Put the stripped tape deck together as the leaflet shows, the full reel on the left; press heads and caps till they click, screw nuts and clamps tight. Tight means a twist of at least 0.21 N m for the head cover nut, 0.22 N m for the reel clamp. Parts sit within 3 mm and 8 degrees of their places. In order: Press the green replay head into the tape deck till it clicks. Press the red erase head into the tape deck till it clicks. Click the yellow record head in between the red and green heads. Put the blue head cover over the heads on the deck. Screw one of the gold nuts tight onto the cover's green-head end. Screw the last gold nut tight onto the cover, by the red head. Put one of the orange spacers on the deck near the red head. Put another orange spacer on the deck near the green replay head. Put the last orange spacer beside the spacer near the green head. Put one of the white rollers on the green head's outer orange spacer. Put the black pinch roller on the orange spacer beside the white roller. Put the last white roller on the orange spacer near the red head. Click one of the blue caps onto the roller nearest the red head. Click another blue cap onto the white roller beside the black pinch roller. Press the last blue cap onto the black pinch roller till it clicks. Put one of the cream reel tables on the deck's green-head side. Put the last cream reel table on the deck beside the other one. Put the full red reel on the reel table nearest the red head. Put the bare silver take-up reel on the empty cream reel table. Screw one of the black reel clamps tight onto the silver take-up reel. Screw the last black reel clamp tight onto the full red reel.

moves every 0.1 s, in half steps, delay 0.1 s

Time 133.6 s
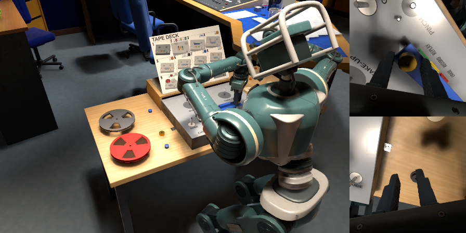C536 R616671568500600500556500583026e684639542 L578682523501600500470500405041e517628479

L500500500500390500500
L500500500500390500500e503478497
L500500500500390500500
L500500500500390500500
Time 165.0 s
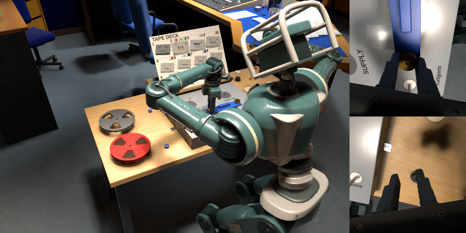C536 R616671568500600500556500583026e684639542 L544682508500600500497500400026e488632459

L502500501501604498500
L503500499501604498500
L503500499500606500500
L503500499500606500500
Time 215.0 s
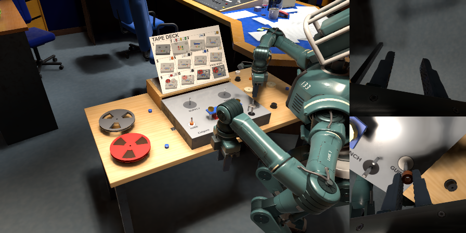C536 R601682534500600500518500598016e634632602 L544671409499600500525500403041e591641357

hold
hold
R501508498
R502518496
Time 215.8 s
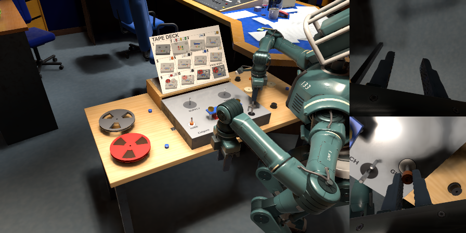C536 R601686534500600500518500598016e634634602 L544671409499600500525500403041e591641356

hold
hold
R500510500
R500522500
R500530500
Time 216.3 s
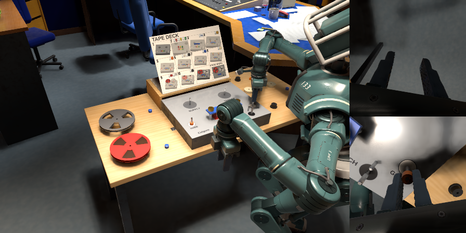C536 R601688534500600500518500598016e633636602 L544671409499600500525500403041e591641356

R500532500
R500528500
R500520500
hold
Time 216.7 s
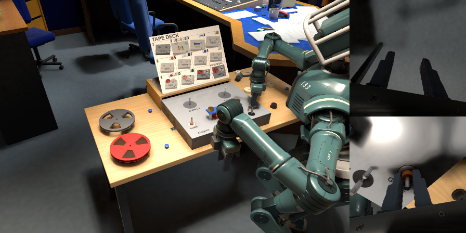C536 R601694534500600500517500598016e633639602 L544671409499600500525500403041e591641356

R500502500
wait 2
R500502500500500500515
R500502500500500500514
R500502500
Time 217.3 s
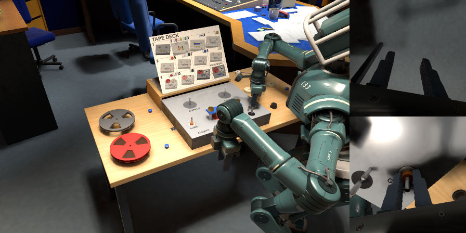C536 R601694534500600500517500598025e633639602 L544671409499600500525500403041e591641356

hold
hold
hold
R500482500500500500505
R499462502
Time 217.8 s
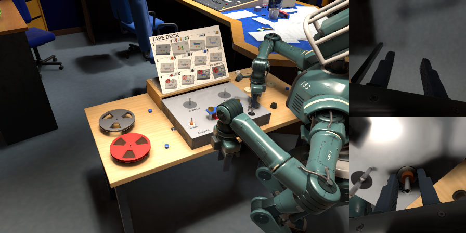C536 R601693534500600500517500598035e633638602 L544671409499600500525500403041e591641356

R501444507
R503440517
R510456542500502500500
R516480568500504500500
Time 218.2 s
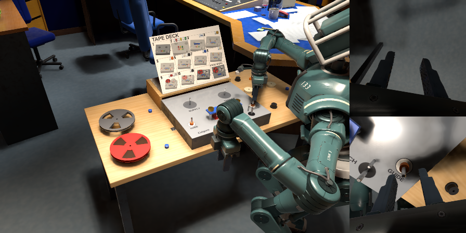C536 R602682538500600500518500598035e639634604 L544671409499600500525500403041e591641356

R520502592500504500500
R522512604501504498500e613512526
R523518606501504498500
R524518607502504501500
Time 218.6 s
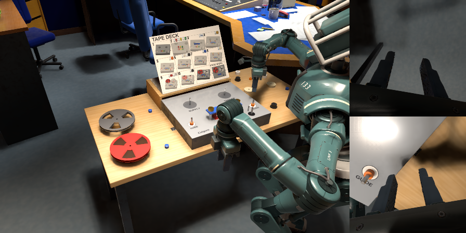C536 R606684559500600499521500598035e662637609 L544671409499600500525500403041e591641356

R524520607502504501500
R524520607500504500500
R522520608500504500500
R522520608502504501500
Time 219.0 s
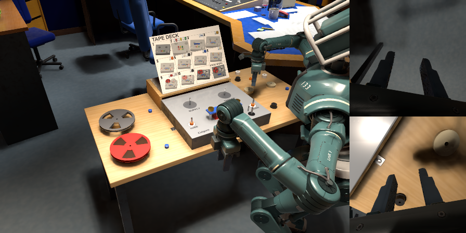C536 R611688582500600499524501597035e681640608 L544671409499600500525500403041e591641356

R523520606503504499500
R523520606501504498500
R523520606500504500500
R523520606502504501500
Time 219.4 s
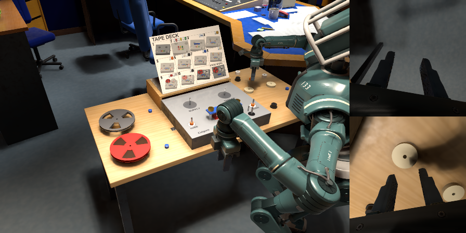C536 R616692605500600499527501596035e691641606 L544671409499600500525500403041e591641356

R523520606502504501500
R523520606502504501500
R520518599
R516516586502504501500
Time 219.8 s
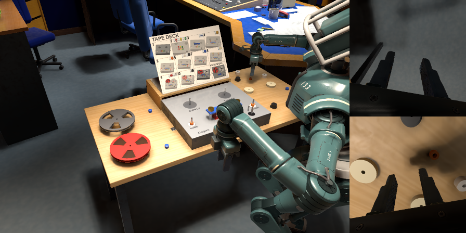C536 R621697627500600500529500596035e693641605 L544671409499600500525500403041e591641356

R511520558
R506522531
R501516512
hold
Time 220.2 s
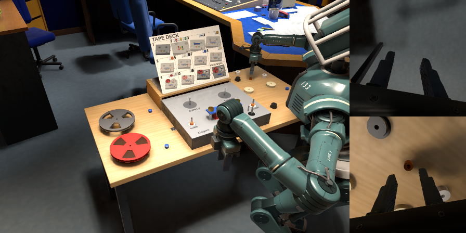C536 R622701635500600500530500595035e692642606 L544671409499600500525500403041e591641356

hold
hold
hold
R500510500
R500522500
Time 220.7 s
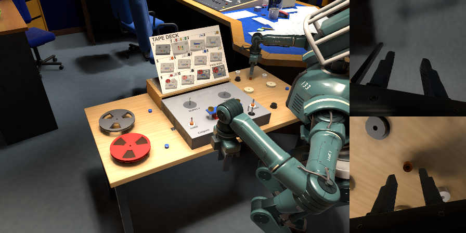C536 R622701635500600501531500595035e692642606 L544671409499600500525500403041e591641357

R500538500
R500546500
R500542500
R500530500
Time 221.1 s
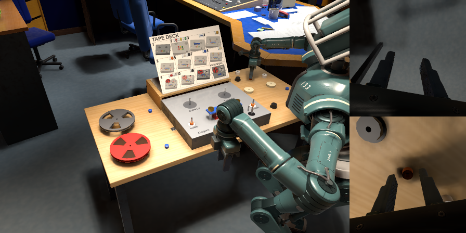C536 R622710635500600500531500595035e691642606 L544671409499600500525500403041e591641357

R500514500
hold
hold
R501500498500500500465
hold
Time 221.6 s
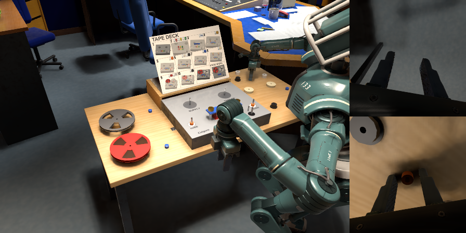C536 R622712635500600500530500595035e691642606 L544671409499600500525500403041e591641357

hold
hold
hold
hold
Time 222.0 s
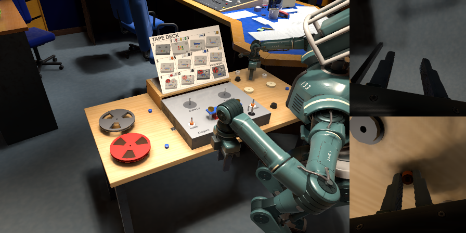C536 R622712635500600500531500595017e691642606 L544671409499600500525500403041e591641357

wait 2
R497484497
R495468487
R490462463
R486468437
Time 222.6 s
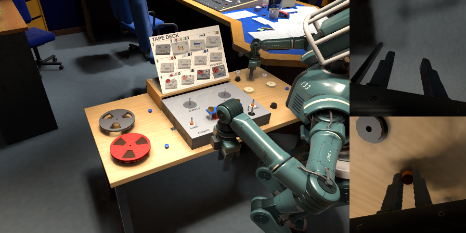C536 R621707632499600500530500595017e692642606 L544671409499600500525500403041e591641357

R481470415
R476470402
R476470397498502499500
R475472395
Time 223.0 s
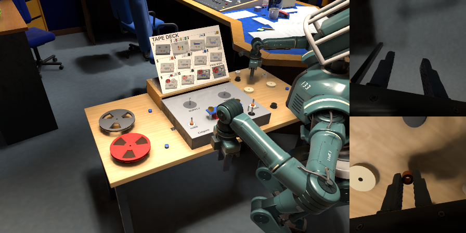C536 R617701615499600501531499595017e692641606 L544671409499600500525500403041e591641357

R475472395
R477472395
R477472395
R474472396e443492514 Le500502500
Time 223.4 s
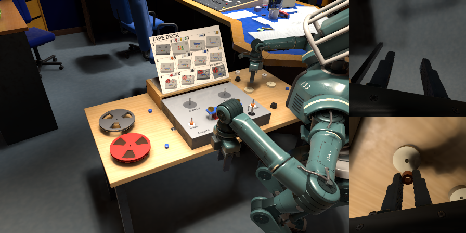C536 R613695592500600500531500595017e685642608 L544671409499600500525500403041e591641357

R474472396e431486513 Le500504500
R477470395500502500500e422484509 Le500504500
R477472395e412484505
R476472397e404484499 Le501496498
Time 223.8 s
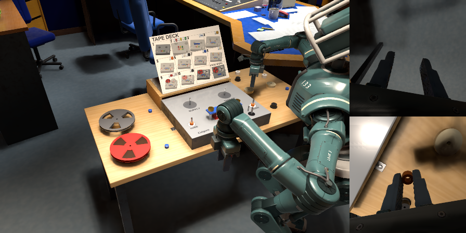C536 R607688570500600501532499595017e669639610 L544671409499600500525500403041e590642357

R474472396e394480492
R475474395
R475476395
R475478395498502499500
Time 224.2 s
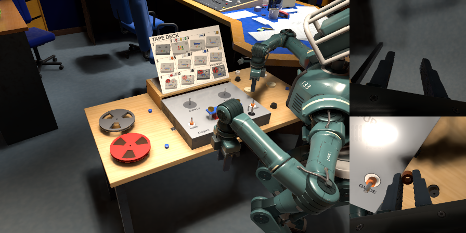C536 R602683548500600501532499595017e645634606 L544671409499600500525500403041e591642357

R476484393
R475488395e394470442
R479490405e411474440 Le503496499
R482494422
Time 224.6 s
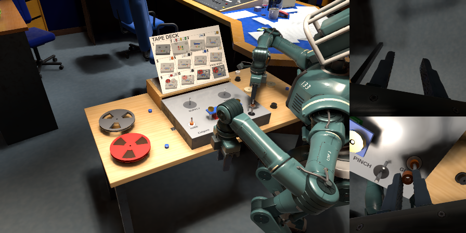C536 R597679526500600501533499594017e622628594 L544671409499600500525500403041e591642357

R489510451
R494522475
R497518492
hold
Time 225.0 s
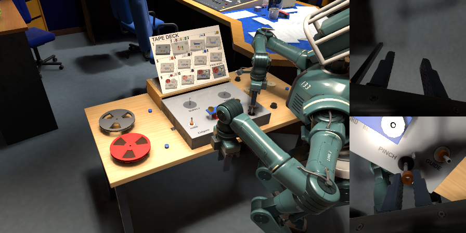C536 R595682516500600500533500594017e616629589 L544671409499600500525500403041e591641357

R500500500
hold
hold
R500508500
R501516498
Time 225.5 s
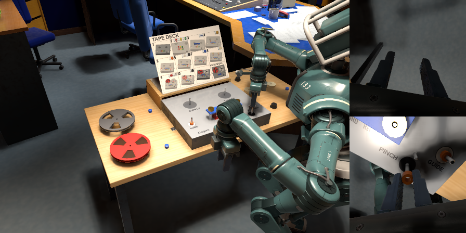C536 R595683516500600500533500594017e616630589 L544671409499600500525500403041e591641357

R501520498
R501516498
R500510500
hold
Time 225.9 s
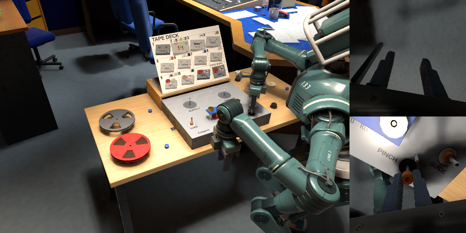C536 R595686516500600500533500594017e615631589 L544671409499600500525500403041e591641357

hold
hold
R500510500
R500522500
R500532500
